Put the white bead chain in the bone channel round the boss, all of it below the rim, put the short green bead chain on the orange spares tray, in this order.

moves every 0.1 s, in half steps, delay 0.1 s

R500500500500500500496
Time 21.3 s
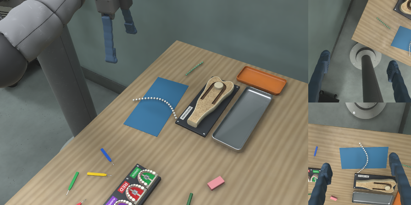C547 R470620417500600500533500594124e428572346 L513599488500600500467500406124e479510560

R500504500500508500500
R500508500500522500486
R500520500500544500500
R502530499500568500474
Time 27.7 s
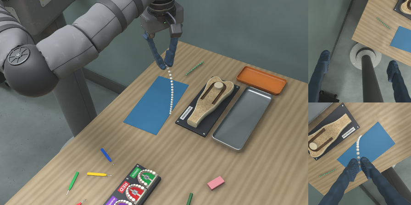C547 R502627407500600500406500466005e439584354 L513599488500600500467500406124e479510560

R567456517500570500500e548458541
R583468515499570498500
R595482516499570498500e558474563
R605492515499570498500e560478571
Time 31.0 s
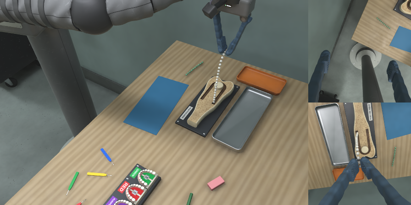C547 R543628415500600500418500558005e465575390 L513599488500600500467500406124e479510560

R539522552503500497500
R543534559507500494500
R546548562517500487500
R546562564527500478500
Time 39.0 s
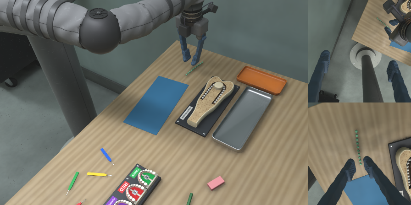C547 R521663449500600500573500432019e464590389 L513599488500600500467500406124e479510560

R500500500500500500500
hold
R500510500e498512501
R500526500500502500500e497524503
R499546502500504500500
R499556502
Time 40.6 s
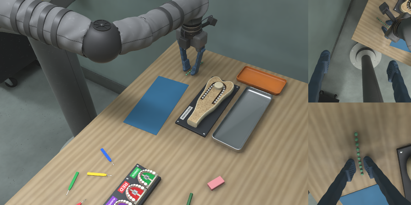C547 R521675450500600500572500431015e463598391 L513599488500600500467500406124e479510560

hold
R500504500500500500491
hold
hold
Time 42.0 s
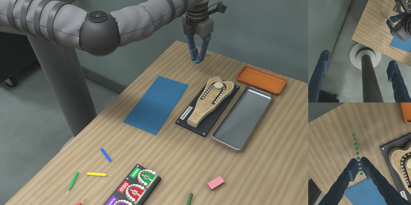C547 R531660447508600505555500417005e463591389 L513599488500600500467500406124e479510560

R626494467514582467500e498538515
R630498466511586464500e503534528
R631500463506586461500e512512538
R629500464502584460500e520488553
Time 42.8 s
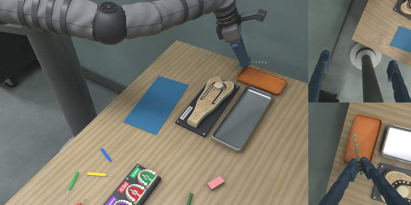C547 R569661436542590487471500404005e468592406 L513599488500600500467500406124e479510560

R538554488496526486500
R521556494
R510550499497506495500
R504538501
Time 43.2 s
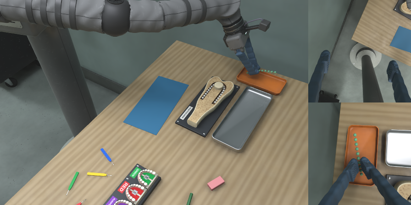C547 R574670435545587481460500408005e469596416 L513599488500600500467500406124e479510560

R501526502
R500512500
hold
hold
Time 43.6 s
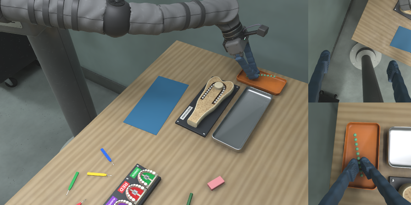C547 R574672435546587480460500408005e469598418 L513599488500600500467500406124e479510560

hold
hold
hold
R501500502
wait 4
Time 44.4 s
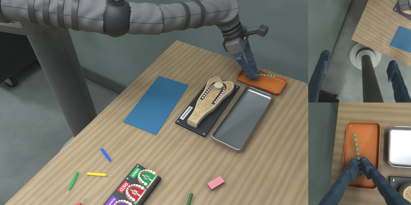C547 R575672435546587480460500408005e469598418 L513599488500600500467500406124e479510560

R500500500500500500511
hold
hold
hold
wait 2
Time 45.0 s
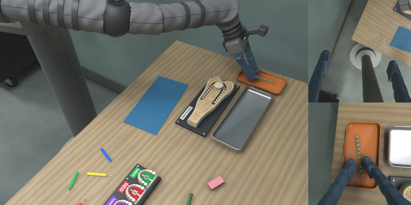C547 R575672435546587480460500408016e469598418 L513599488500600500467500406124e479510560

R498492499
R494476500503500503500
R477454498504500509507
R452434498510500520500
R420424496515500533515
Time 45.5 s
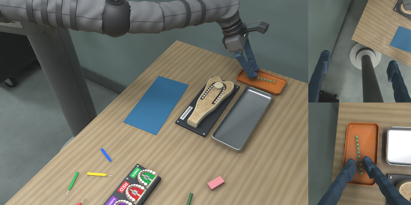C547 R570665435541590482460500408017e469594413 L513599488500600500467500406124e479510560

R395424495520500544500
R379432495522500552514
R372440495523500556500
R385452497522500550503
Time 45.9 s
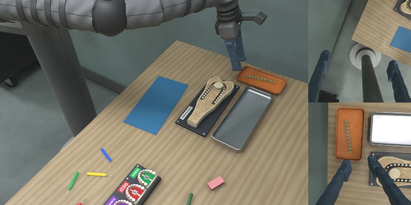C547 R552654434516598493460500409040e468585400 L513599488500600500467500406124e479510560

R406462498518500543500
R435476499512500530500
hold
hold
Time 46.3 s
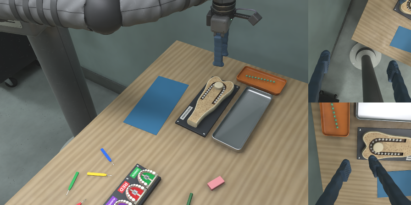C547 R542651434502600499460500408040e467581396 L513599488500600500467500406124e479510560

R494498500
hold
hold
hold
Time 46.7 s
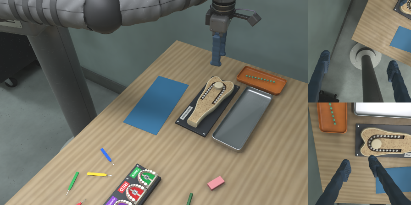C547 R541650434500600500460500408040e467580396 L513599488500600500467500406124e479510560

hold
hold
hold
hold
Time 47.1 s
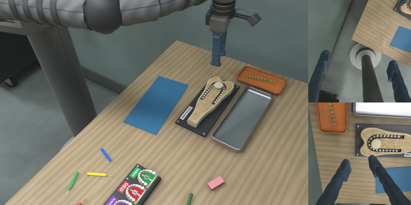C547 R541650434500600500460500409040e467580396 L513599488500600500467500406124e479510560

hold
hold
hold
hold
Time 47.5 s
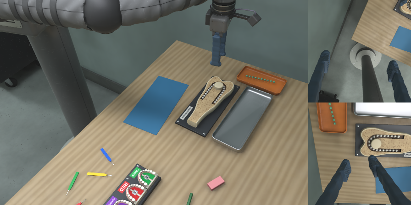C547 R541650434500600500460500409040e467580396 L513599488500600500467500406124e479510560

done
